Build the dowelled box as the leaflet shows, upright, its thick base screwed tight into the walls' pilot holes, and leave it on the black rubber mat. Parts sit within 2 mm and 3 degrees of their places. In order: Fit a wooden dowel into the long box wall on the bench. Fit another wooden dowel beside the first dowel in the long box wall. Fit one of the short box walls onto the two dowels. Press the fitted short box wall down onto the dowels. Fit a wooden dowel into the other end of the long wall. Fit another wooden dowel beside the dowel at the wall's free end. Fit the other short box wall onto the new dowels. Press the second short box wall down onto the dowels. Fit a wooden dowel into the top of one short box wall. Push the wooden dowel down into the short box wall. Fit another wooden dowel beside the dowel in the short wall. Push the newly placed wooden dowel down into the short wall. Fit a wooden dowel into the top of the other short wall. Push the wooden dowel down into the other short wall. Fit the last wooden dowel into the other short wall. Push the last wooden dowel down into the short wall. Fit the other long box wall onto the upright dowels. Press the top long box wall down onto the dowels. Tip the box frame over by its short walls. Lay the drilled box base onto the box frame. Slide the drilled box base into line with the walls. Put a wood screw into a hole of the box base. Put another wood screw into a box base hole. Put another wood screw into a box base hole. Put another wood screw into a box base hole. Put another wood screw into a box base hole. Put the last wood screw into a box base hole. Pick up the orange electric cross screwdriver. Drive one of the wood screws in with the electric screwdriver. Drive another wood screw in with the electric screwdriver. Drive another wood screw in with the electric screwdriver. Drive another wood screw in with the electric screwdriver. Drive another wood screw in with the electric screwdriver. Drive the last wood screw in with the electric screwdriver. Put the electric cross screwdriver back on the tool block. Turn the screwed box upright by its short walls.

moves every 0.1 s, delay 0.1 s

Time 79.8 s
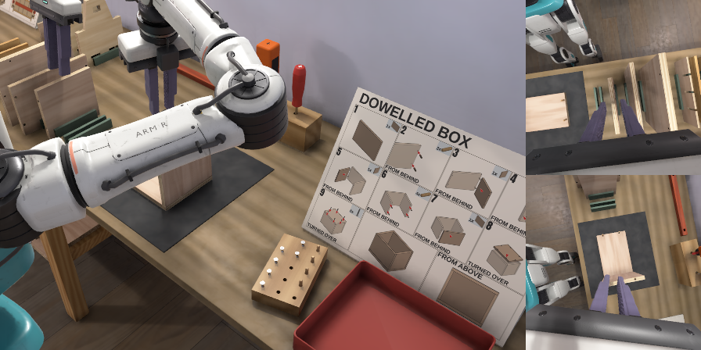C540 R454645471490598517586500551018e498593396 L384661534487598485424500565033e326602511

R500500500500500500540 L500529500
R500500500500500500540 L500529500
R500500500500500500540 L500526500
R500500500500500500540 L500519500
R500500500500500500540 L501510500
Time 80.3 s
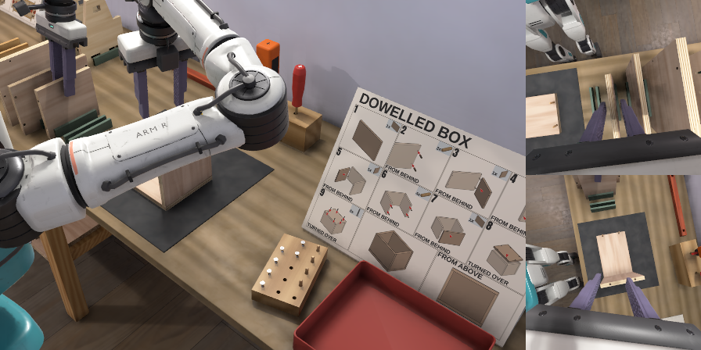C540 R454645471490598517586500551062e498593395 L384676534487598485424500565033e326609511

R500500500500500500531
L500500500
hold
hold
hold
L500500500500500500466
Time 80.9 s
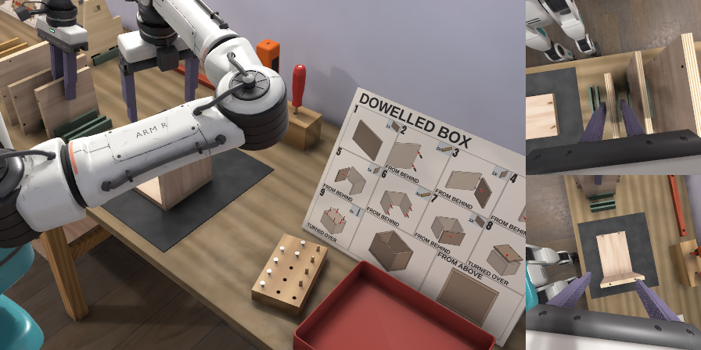C540 R454645471490598517586500551104e498593395 L384678534487598485424500565033e326610511

hold
hold
hold
hold
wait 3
L501487500
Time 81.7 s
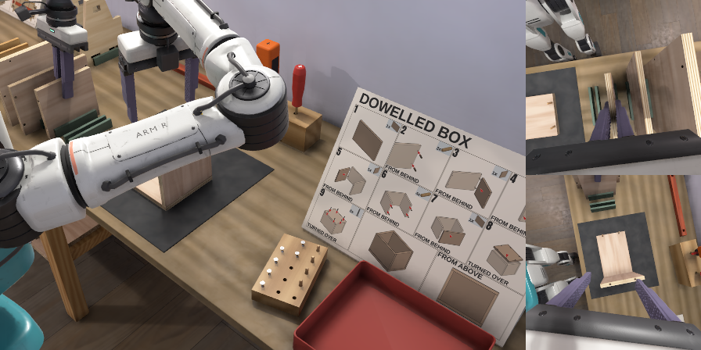C540 R454645471490598517586500551104e498593395 L384678534487598485424500565012e326610511

L501475500501500499500e498486501
L504470497505500496500
L508472493509500493500
L514478488512499490500
L519485482513499489500
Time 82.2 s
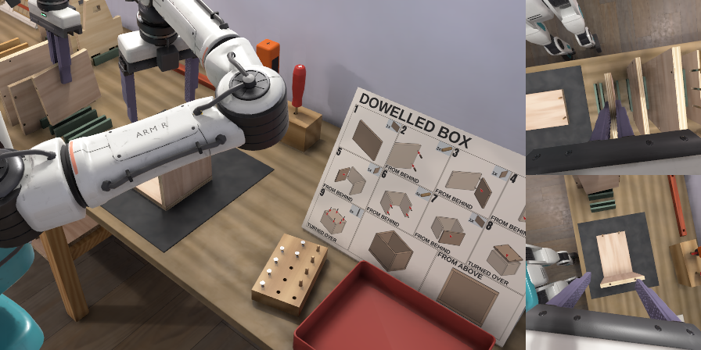C540 R454645471490598517586500551104e498593395 L386666533493599493424499565012e321604511

L522491478513499488500
L523495477513500488500
L522498478514500488500
L521500481514500488500e494499499
L519502483513500488500
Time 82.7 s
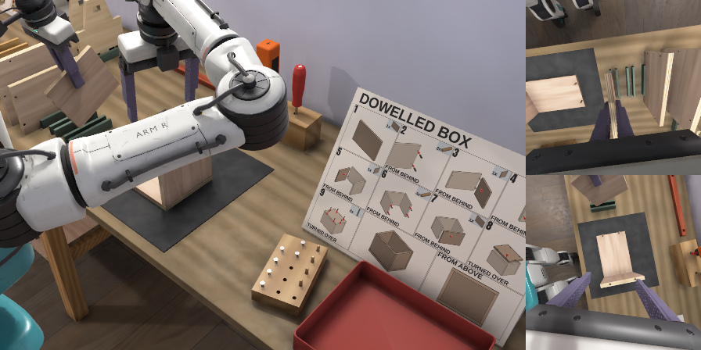C540 R454645471490598517586500551104e498593395 L399662521517596522423499564012e313604510

L517503485513500488500
L516504487514500487500
L515504489514500487500
L515504489514500488500
L514504489514500488500
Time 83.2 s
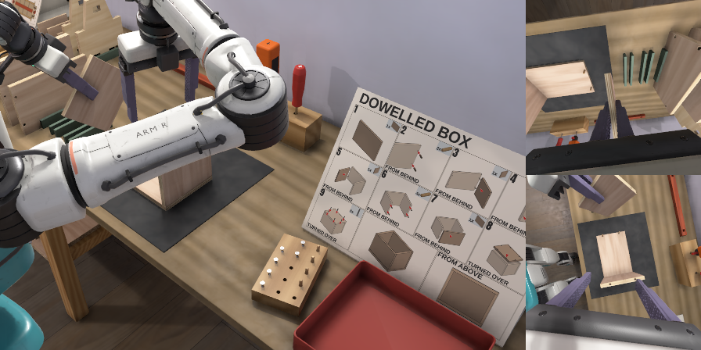C540 R454645471490598517586500551104e498593395 L408664514538580546423500563012e312607510

L513504489514501488500
L512503490514501488500
L513502489515501488500
L513502489515500488500
L512502488514500488500
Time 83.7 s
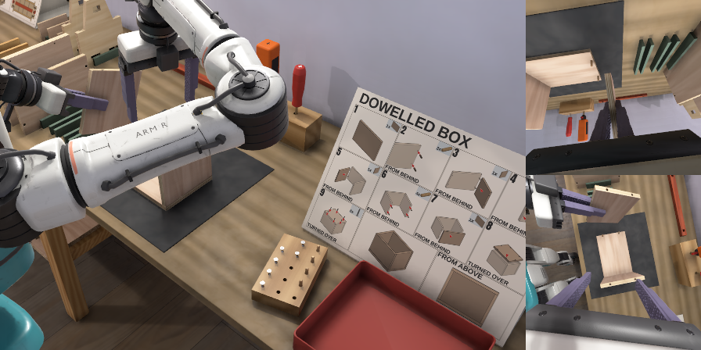C540 R454645471490598517586500551104e498593395 L415666508554554564423500564012e319618510

L511502488514500487500
L511503487515501487500
L511505486514501489500
L507512490510501492500
L504517495505501496500
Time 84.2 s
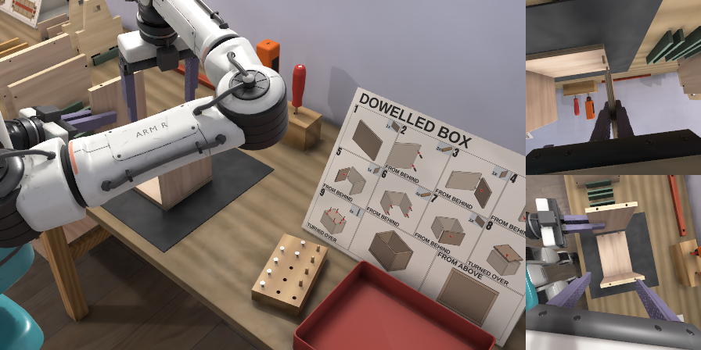C540 R454645471490598517586500551104e498593395 L421669501563523574424500565012e330633506

L501512498
hold
L500500500500500500500
hold
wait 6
L500503501501499499500
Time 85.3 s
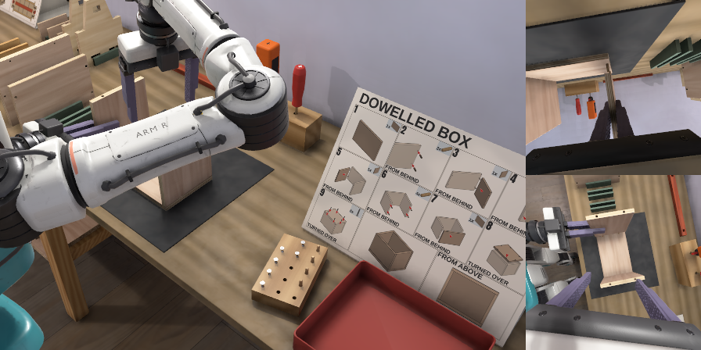C540 R454645471490598517586500551104e498593395 L421673500564520574424500565012e332638505

L500507502
L500509501
L500508500
L500505500
hold
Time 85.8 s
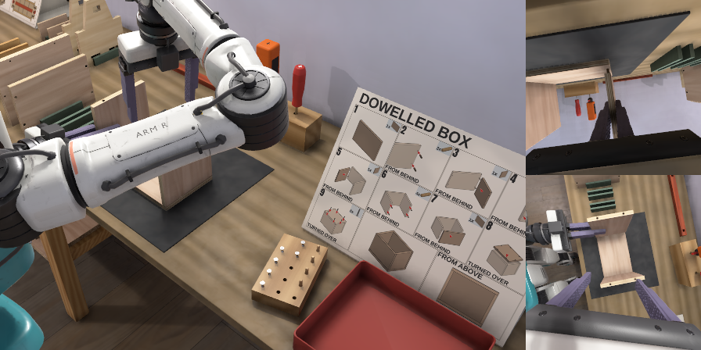C540 R454645471490598517586500551104e498593395 L422676500564519575424500565012e332639504

hold
L500506501e503500500
L500510501
L500512501
L500514501
L500513501
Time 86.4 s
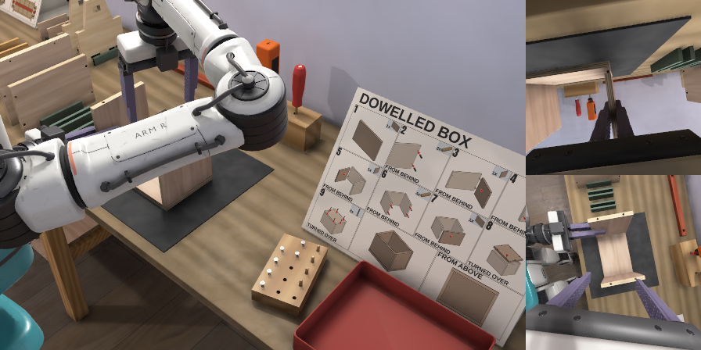C540 R454645470490598517586500551104e498593395 L421677500564518575424500565012e332639504

hold
L500512501
R501501501
L500512501499500501500
hold
L500512501499500501522
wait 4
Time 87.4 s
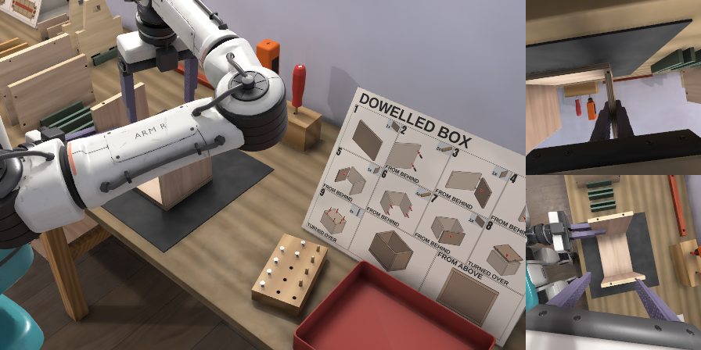C540 R454645470490598517586500551104e498593395 L421677500564517575424500565012e332640503

hold
hold
hold
hold
R500501500500500500496 L502490502498500502500
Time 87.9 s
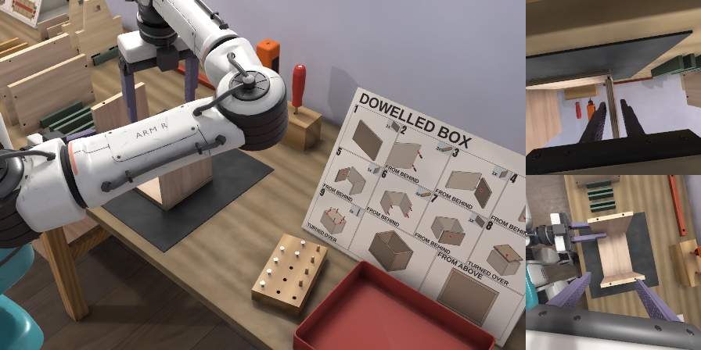C540 R454645471490598517586500551104e498593395 L421680500564519575424500565034e333641503

L503479504496500504500
R500500500 L506471507493500506500
L508467510490500508500
L509463511488500510500
L510461512487500511500
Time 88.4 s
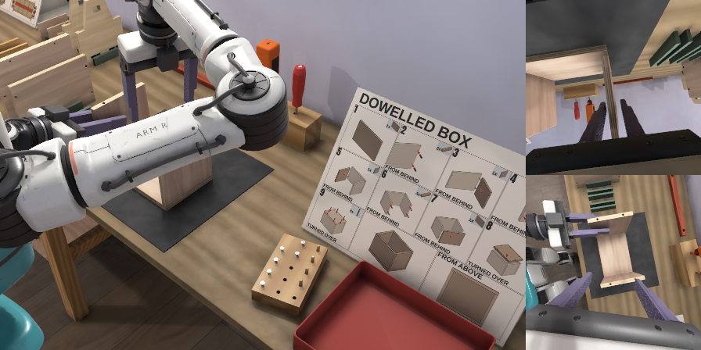C540 R454645471490598517586500551100e498593395 L424669503562532572424500565034e331631507

L510462511486499511500
L507467509486498509500e503464505
L500480505485495504500
L493493504484491499500
L488501504484489498500
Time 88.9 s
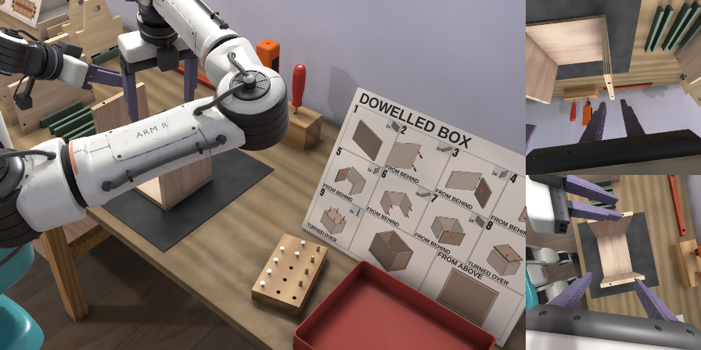C540 R454645471490598517586500551100e498593395 L428651508553556563422503563034e331613511

L485503504485488498500
L484503504485488497500
L483503505485489497500
L482503505485489497500
L481503505485489497500
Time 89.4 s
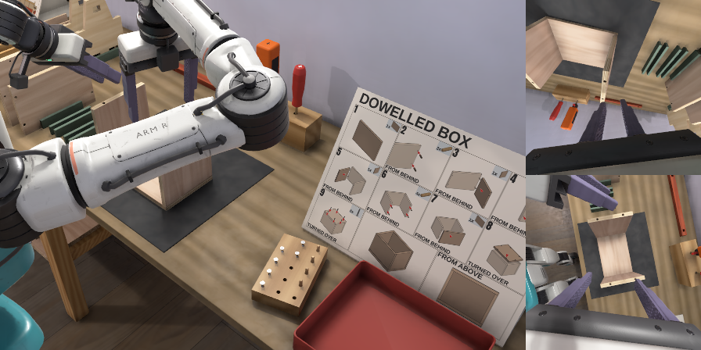C540 R454645471490598517586500551100e498593395 L420651511543573553411524539034e325614511

L481503505485489497500
R499500502 L480503505485489497500
R491502510499498499500 L480503505485489498500
R481503520498496499500 L480503505485489498500
R473504529496493499500 L481503505485489497500
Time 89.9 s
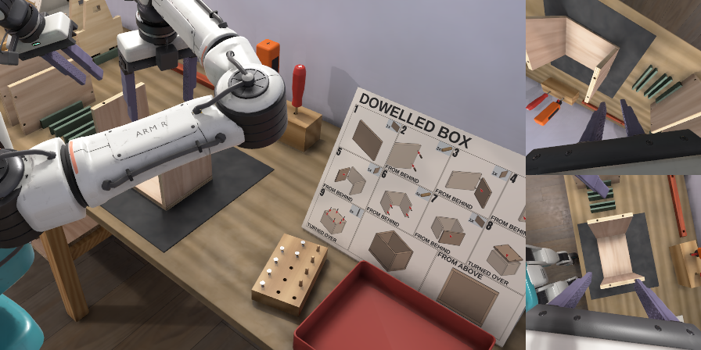C540 R453645472490598517586500552100e497593398 L409653513538584539408537511034e314615510

R469505535496491498500 L481503505486489497500
R468506537496489497500 L482503504485489497500
R468507538496488496500e458496548 L482502504485489497500
R469510537495488494500e452496545 L483502504485489497500
R471512536496489493500e449500541 L484502504485489497500
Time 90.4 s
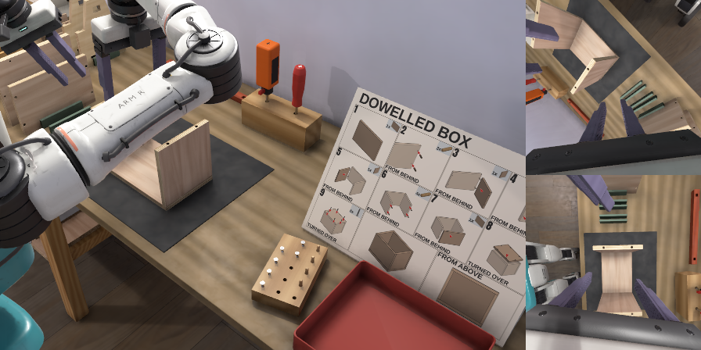C540 R436649491492599506575502566100e480592423 L399654515537590522411541480034e303617507

R477512530497491495500e455503532 L484502504485489497500
R484511522498494496500 L485502503486489497500
R492506512500497498500 L487501502486489497500
R498502504 L487501502485489497500
L487501503485489497500
